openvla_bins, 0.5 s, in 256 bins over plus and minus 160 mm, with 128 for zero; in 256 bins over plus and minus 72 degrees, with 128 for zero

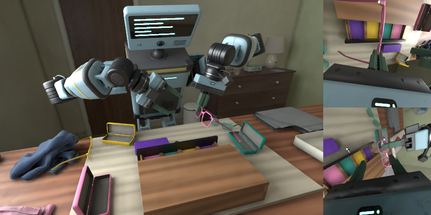R 39 -14 588, 79 46 40, 58 -77 -27, 66. L 146 4 627, -29 91 29, -95 -25 -17, 3. Base. Camera 1277, -5 -92 -39

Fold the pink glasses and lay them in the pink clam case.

131 124 125 124 126 122 153 74 95 153 127 116 145 8 128 128 128
